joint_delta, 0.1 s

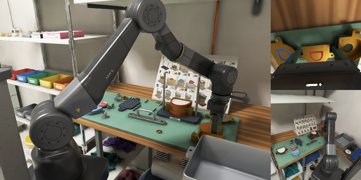R joints 54 53 65 0 62 56, 368 -531 28, 0 0 -100, -94 35 0, 110. Torso joints 482. Base. Camera -401 -358 448, 92 20 -33, 20 -98 -2

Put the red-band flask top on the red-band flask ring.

R500500499500501500460 B500500500
